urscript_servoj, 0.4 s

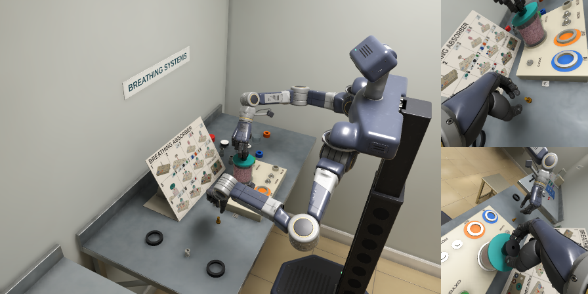R joints 18 78 -77 74 101 -73 -48, 483 42 1019, 0 -1 -100, -16 99 -1, 35, tips 14 20 124, 24 70 125, 6 70 125, -10 40 64, -21 39 57. L joints 81 65 -89 91 91 -63 -46, 461 317 928, 0 0 -100, -64 77 0, 20, tips 15 -30 124, 24 -64 125, 6 -64 125, -10 -40 66, -21 -39 59. Torso joints 627. Base. Camera 23 1275 1928, 35 -75 -56, -90 -44 3
servoj([0.3075, 1.3555, -1.3510, 1.2836, 1.7641, -1.2694, -0.8376]) # right
rq_move(161) # right
set_thumb([0.014, 0.020, 0.124]) # right
set_index([0.024, 0.070, 0.125]) # right
set_middle([0.006, 0.070, 0.125]) # right
set_ring([-0.010, 0.040, 0.064]) # right
set_little([-0.021, 0.039, 0.057]) # right
servoj([1.4075, 1.1427, -1.5588, 1.5880, 1.5920, -1.1067, -0.8040]) # left
rq_move(203) # left
set_thumb([0.015, -0.030, 0.124]) # left
set_index([0.024, -0.064, 0.125]) # left
set_middle([0.006, -0.064, 0.125]) # left
set_ring([-0.010, -0.040, 0.066]) # left
set_little([-0.021, -0.039, 0.059]) # left
set_torso([0.627])
set_base([0.000, 0.000, 0.0000])

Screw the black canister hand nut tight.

servoj([0.4089, 1.3286, -1.4170, 1.6315, 1.2154, -1.1003, 0.2033]) # right
rq_move(201) # right
set_thumb([0.016, 0.037, 0.120]) # right
set_index([0.023, 0.060, 0.123]) # right
set_middle([0.006, 0.061, 0.122]) # right
set_ring([-0.010, 0.040, 0.060]) # right
set_little([-0.020, 0.040, 0.055]) # right
servoj([1.4086, 1.1426, -1.5590, 1.5884, 1.5917, -1.1067, -0.8046]) # left
set_index([0.024, -0.065, 0.125]) # left
set_little([-0.021, -0.039, 0.060]) # left
set_base([0.000, 0.000, -0.0002])
